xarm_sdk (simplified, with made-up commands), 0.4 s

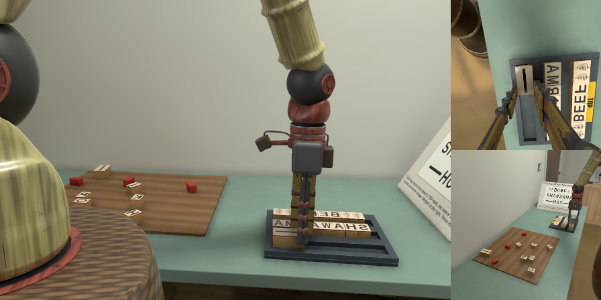R 286 -443 52, 0 1 -100, 95 -30 -1, 33. Base. Camera -392 -195 386, 96 -14 -25, -14 -99 0
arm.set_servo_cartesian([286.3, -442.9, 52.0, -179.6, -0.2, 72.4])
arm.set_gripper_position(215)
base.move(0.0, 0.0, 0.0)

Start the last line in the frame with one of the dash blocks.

arm.set_servo_cartesian([286.8, -441.4, 42.1, -179.8, -0.1, 72.5])
arm.set_gripper_position(154)
base.move(0.2, 0.1, 0.0)
